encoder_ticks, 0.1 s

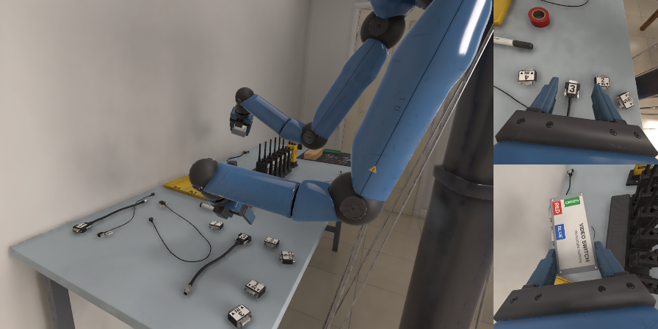R joints 21 21 97 -33 -85 -117, 565 -534 259, 24 -67 -70, -96 -7 -26, 66. L joints -11 8 87 43 -100 87, 425 -8 96, -24 -64 -73, -94 35 0, 60. Torso joints 760. Base. Camera 261 689 461, 20 -94 -28, -97 -22 3
2290,2289,3150,1672,1079,720,66,1917,2137,3040,2537,914,3035,60,760,0,0,2048

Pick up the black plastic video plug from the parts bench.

2289,2287,3152,1670,1079,720,55,1914,2136,3021,2535,931,3024,60,760,0,0,2048
